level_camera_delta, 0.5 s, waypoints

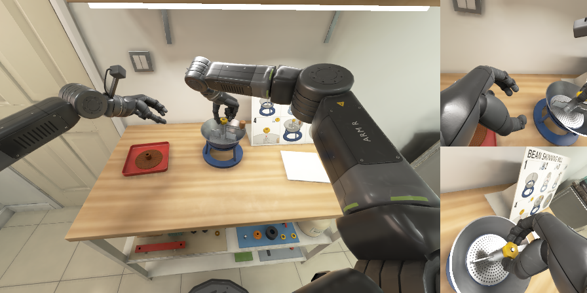R 19 360 548, -2 100 1, 82 1 57, 30, tips 16 24 124, 24 69 125, 7 69 125, -10 40 60, -21 39 54. L -198 310 490, 69 70 18, 25 0 -97, 44, tips 15 -17 124, 24 -76 125, 7 -76 125, -10 -40 66, -22 -39 60. Base. Head -20 41. Camera 552, 1 68 73, 100 -1 0

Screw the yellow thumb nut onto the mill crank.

R500500499503370499502t500500500i499501500m500501501r500500505l501500504 L502499500500500500499t500500500i500500500m500500500r500500500l500500500 B500500500
